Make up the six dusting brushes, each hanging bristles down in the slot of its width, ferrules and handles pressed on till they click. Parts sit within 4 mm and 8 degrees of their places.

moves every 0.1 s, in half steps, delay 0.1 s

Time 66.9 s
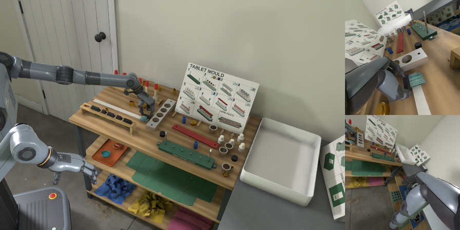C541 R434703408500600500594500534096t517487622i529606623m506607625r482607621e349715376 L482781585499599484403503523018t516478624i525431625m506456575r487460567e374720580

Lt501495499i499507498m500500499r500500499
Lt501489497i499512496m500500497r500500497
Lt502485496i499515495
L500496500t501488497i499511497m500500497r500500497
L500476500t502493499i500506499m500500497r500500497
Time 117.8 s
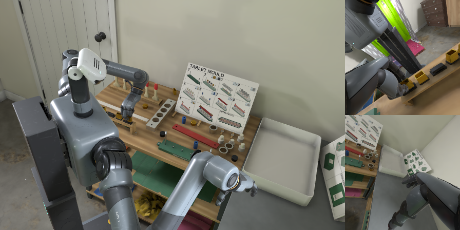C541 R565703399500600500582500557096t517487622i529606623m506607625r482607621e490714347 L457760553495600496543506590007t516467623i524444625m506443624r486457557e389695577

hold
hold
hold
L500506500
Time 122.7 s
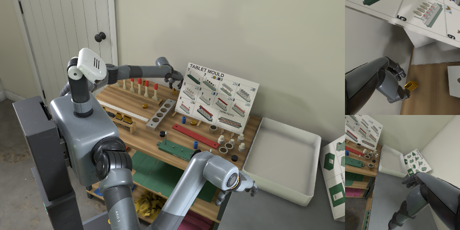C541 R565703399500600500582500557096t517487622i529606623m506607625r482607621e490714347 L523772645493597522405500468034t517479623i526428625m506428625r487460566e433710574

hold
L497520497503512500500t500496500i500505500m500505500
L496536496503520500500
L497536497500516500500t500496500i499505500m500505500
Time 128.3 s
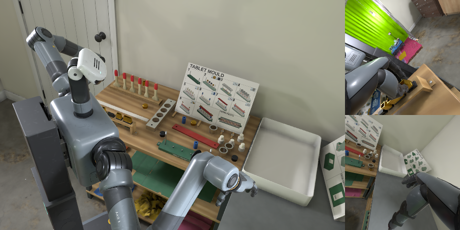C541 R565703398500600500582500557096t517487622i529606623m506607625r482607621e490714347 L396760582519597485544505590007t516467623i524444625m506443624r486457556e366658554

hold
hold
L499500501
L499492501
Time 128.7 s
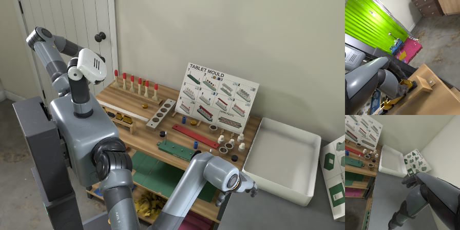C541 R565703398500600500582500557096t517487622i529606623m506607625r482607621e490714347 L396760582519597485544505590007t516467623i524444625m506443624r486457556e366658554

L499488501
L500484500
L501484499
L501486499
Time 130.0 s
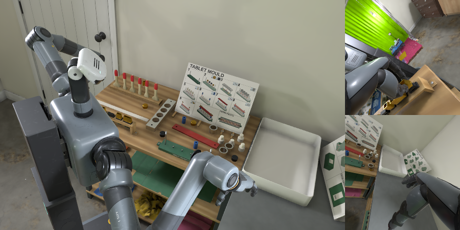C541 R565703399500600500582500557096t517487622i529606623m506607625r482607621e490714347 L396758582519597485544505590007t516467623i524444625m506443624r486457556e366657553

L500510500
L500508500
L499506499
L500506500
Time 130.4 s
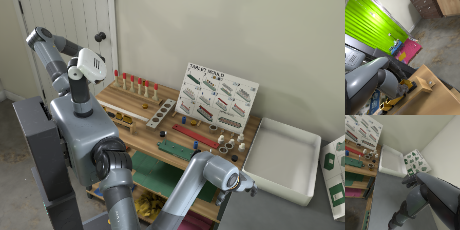C541 R565703399500600500582500557096t517487622i529606623m506607625r482607621e490714347 L396761582518597485545506589007t516467623i524444625m506443624r486457556e366658554

L500506500
L500504500
hold
hold
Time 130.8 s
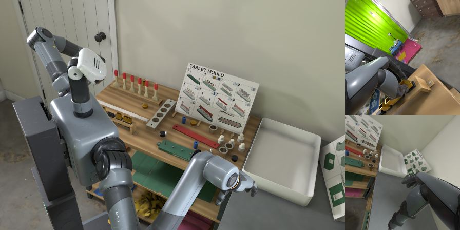C541 R565703399500600500582500557096t517487622i529606623m506607625r482607621e490714347 L396762582518597485544505589007t516467623i524444625m506443624r486457556e366658555

L500506500t507466484
L500514500
L500518500
L500520500
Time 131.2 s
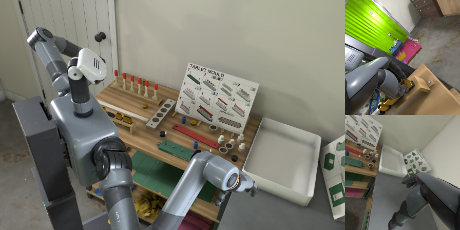C541 R565703399500600500582500557096t517487622i529606623m506607625r482607621e490714347 L396763582518597485545506589007t517467623i524444625m506443624r486457556e367659555

L500526500
L500530500t504465483i498519491
L500530500
hold
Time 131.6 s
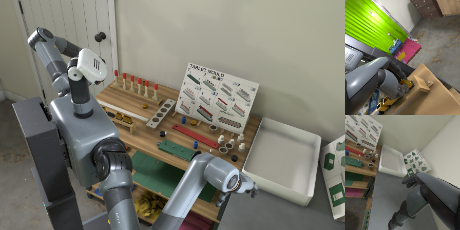C541 R565703398500600500582500557096t517487622i529606623m506607625r482607621e490714347 L396763582518597486544505589007t517468623i524444624m506444624r486457556e367659556

hold
L501518501t502481493i499510496m500508496
L501508501t501500500i500500501m500501500
L501504501t500501500i500499500m500499500
L501498501t500501500i500499500m500499500
L500478500t500501500i500499499m500498500
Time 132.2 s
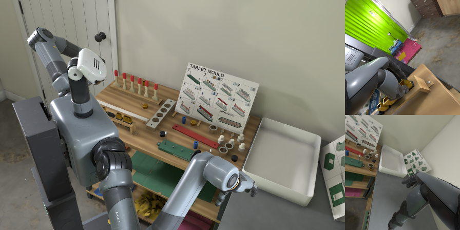C541 R565703399500600500582500557096t517487622i529606623m506607625r482607621e490714347 L396763582518597485544505589010t516469623i524443625m506443624r486457556e367659555

L500452500503500500500t500502500i500498500m500498500
L500420497t500507500i501488500m500490500r500502504
L500398497t500510500i501486500m500487500r500503506
L500390500t501506501i501490500r500502507
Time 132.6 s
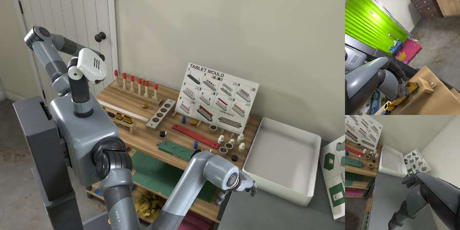C541 R565703399500600500582500557096t517487622i529606623m506607625r482607621e490714347 L396754582518597486544504589018t516473623i525438625m506439624r486458557e365655550

L500394500r500501506
L500416500i500499500r500500504
L500442500t500499500r500500503e488498481
L500470500
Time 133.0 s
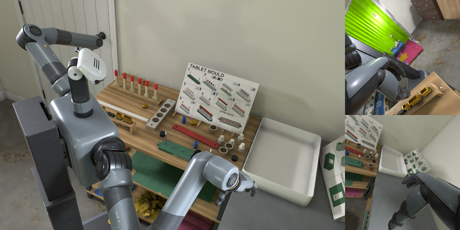C541 R565703399500600500582500557096t517487622i529606623m506607625r482607621e490714347 L395734582518598487544504589034t517479624i526429625m506428624r487460564e362649541

hold
hold
hold
hold
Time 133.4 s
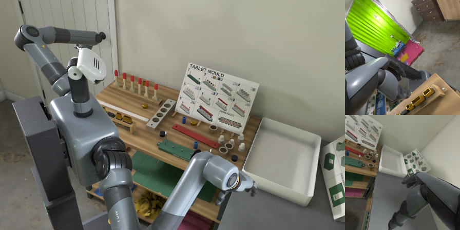C541 R565703399500600500582500557096t517487622i529606623m506607625r482607621e490714347 L395728581518597486544504589034t517479624i526428625m506428624r487460567e361649540

L499500501500498503500
L499500504502496504500
L497500506502494507500
L497502506503492511500
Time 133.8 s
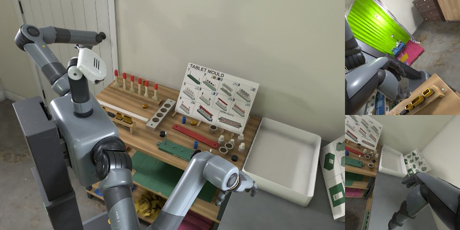C541 R565703399500600500582500557096t517487622i529606623m506607625r482607621e490714347 L395728582516598487543505590034t517479624i526428625m506428624r487460567e361649540

L496502507505490515500e499508507
L496500510505486518500e498510509
L495500512507482520500e500508508
L495500514509480522500e502506510
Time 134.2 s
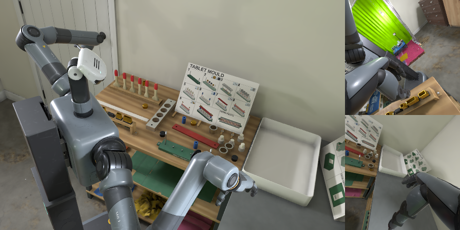C541 R565703399500600500582500557096t517487622i529606623m506607625r482607621e490714347 L394729583508599490537506593034t517479624i526428625m506428624r487460567e361650541

L495500514510478525500e502506513
L494498516511476529500e503508514
L494498516513474531500e503508514
L495498517514470532500e502510515
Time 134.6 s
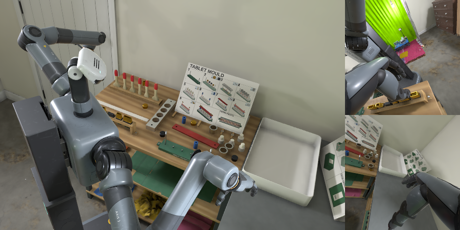C541 R565703399500600500582500557096t517487622i529606623m506607625r482607621e490714347 L392728587489599498519504598034t517479624i526428625m506428624r487460567e362652544

L497496519517466535500e504510517
L497496519519466536500e505512518
L499494518520464537500e505512518
L502494518523460537500e507512520
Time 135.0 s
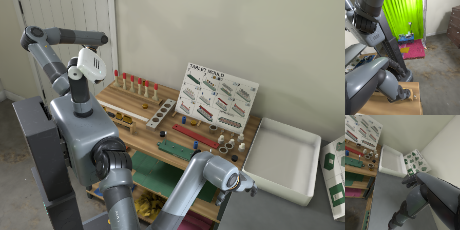C541 R565703399500600500582500557096t517487622i529606623m506607625r482607621e490714347 L391727591464593505495493600034t517479624i526428625m506428624r487460567e363654547

L504494520526456540500e508512518
L505494518529456540500e509514519
L509492517530454541500e508514521
L512492516531452540500e508514521
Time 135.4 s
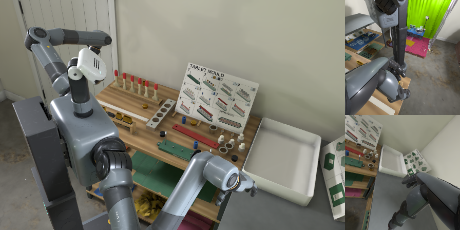C541 R565703399500600500582500557096t517487622i529606623m506607625r482607621e490714347 L391726595438578506470469590034t517479624i526428625m506428624r487460567e364657552

L515494516534450540500e509516522
L518494516537448539500e511516521
L523496516540446536500e511516521
L526498516541446535500
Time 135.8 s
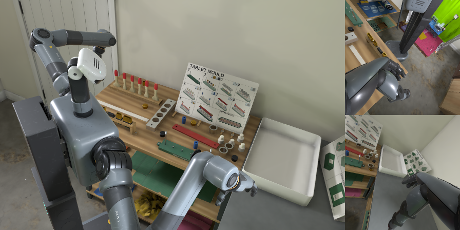C541 R565703399500600500582500557096t517487622i529606623m506607625r482607621e490714347 L393724598419559498456442568034t517479624i526428625m506428624r487460567e366660556

L529498516541444535500
L530500514543444534500
L533504514545442531500
L536506517548442528500
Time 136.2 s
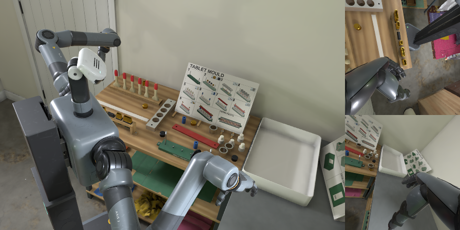C541 R565703399500600500582500557096t517487622i529606623m506607625r482607621e490714347 L399722601412539474456413521034t517479624i526428625m506428624r487460567e370664561

L538506518546442526500
L539508520548442525500
L541510521549442523500
L542510522549442520500
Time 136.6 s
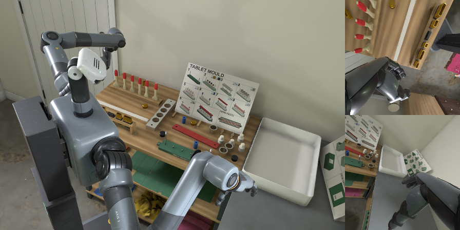C541 R565703399500600500582500557096t517487622i529606623m506607625r482607621e490714347 L406723604419536453472407478034t517479624i526428625m506428624r487460567e373667565

L542510525549444518500
L541510527549444515500
L541510527549444512500
L538510527547446511500
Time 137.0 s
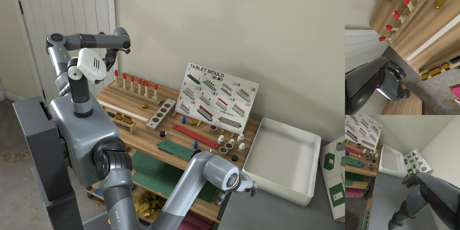C541 R565703399500600500582500557096t517487622i529606623m506607625r482607621e490714347 L417726609441548435507423436034t517479624i526428625m506428624r487460567e377671569

L537508528546448509500
L535508530544450508500
L535506530544450505500
L531504528543452504500
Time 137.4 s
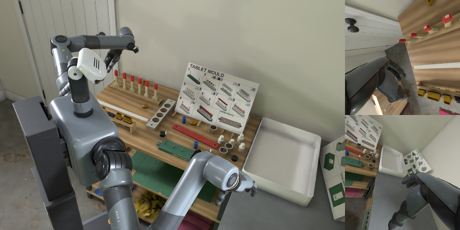C541 R565703399500600500582500557096t517487622i529606623m506607625r482607621e490714347 L426729615463568436539449423034t517479624i526428625m506428624r487460567e381675572

L529502527541456502500
L528502526540458501500e519502509
L525500526537460501500e516502506
L522498523533464500500
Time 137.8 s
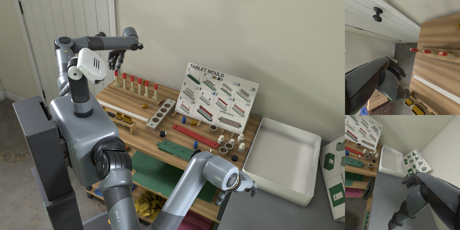C541 R565703399500600500582500557096t517487622i529606623m506607625r482607621e490714347 L433730621480583448563470428034t517479624i526428625m506428624r487460567e384677574

L521498522531466499500
L516498521528468499500
L515498519525472499500
L513496515523476499500
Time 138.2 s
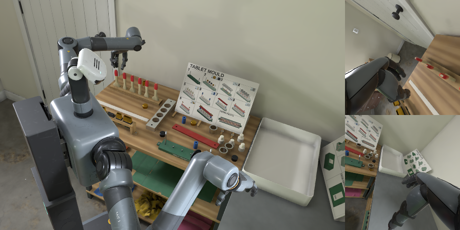C541 R565703399500600500582500557096t517487622i529606623m506607625r482607621e490714347 L439730627494595468582487444034t517479624i526428625m506428624r487460567e387678575

L513496512521480498500
L510498509518482498500
L507498510513484498500
L506496508510488498500
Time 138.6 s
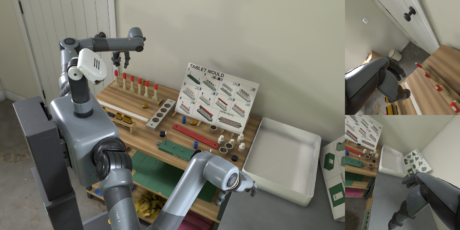C541 R565703399500600500582500557096t517487622i529606623m506607625r482607621e490714347 L442729630500599483590493457034t517479624i526428625m506428624r487460567e389679576

L503498506507492498500
L503500503506496500500
hold
hold
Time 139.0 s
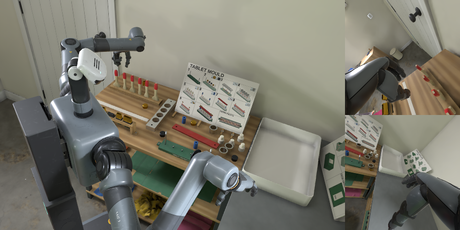C541 R565703399500600500582500557096t517487622i529606623m506607625r482607621e490714347 L443729632502599489593494463034t517479624i526428625m506428624r487460567e390680576

hold
L510510509500510500500
L522524523501522499500
L536542538504534498500
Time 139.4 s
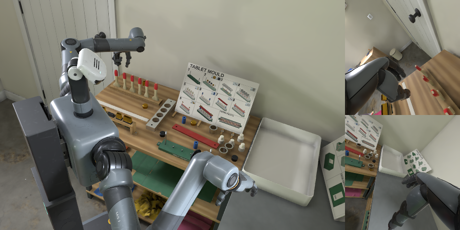C541 R565703399500600500582500557096t517487622i529606623m506607625r482607621e490714347 L443730632501599489592494460034t517479624i526428625m506428624r487460567e391680577

L547554549506542497500
L555562556506548497500
L559564560507554498500
L559566563508556497500
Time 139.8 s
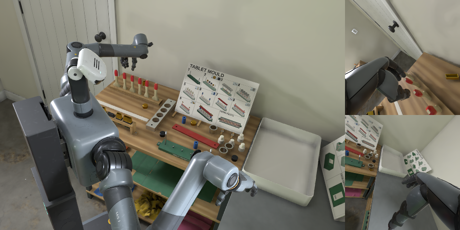C541 R565703399500600500582500557096t517487622i529606623m506607625r482607621e490714347 L453740642500600491576494435034t517479624i526428625m506428624r487460567e396686579

L558566561508554497500
L558566561507554495500
L558566561507552495500
L549572553507546495500
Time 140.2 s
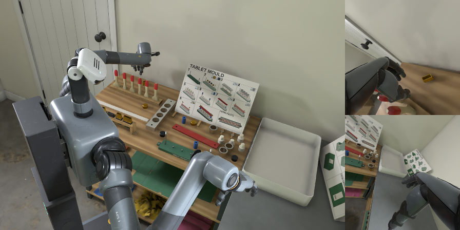C541 R565703399500600500582500557096t517487622i529606623m506607625r482607621e490714347 L466754655499600495545496411034t517479624i526428625m506428624r487460567e404695580

L539576541507536495500
L522566523506522497500e524526498
L507550510e514518497
L502526504
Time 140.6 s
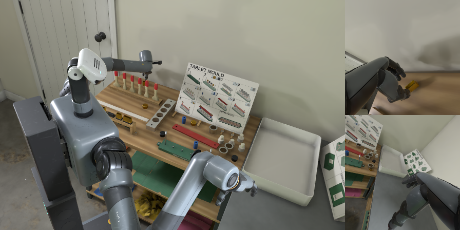C541 R565703399500600500582500557096t517487622i529606623m506607625r482607621e490714347 L474768663500600498521498402034t517479624i526428625m506428624r487460567e412703580

hold
hold
hold
L499516501501494499500t500495500i500505500m500504501
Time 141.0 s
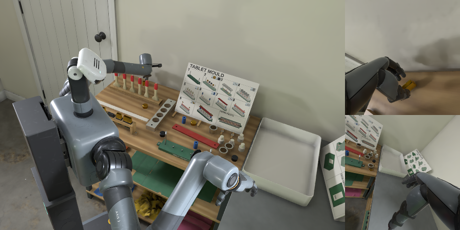C541 R565703399500600500582500557096t517487622i529606623m506607625r482607621e490714347 L475773664501600499519499402034t517479624i526428625m506428624r487460567e413704579

L500532503501490499500
L501534501500492500500t500495500i500505500m500505500
L501524501t500495500i499505500m500506500
L500512500i500505500m500506500
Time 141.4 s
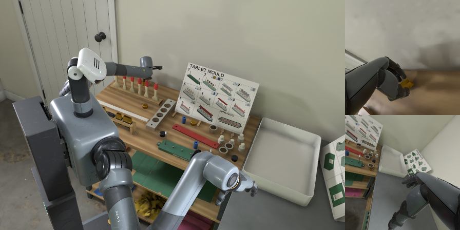C541 R565703399500600500582500557096t517487622i529606623m506607625r482607621e490714347 L475778665502600499524499403024t517473624i525433625m506433625r487460567e416707579

Lt500496500i499505500m500505500
Lt500496500i499506500m500506500
Lt500495500i499506500m500506500
Lt500495500i499506500m500506500
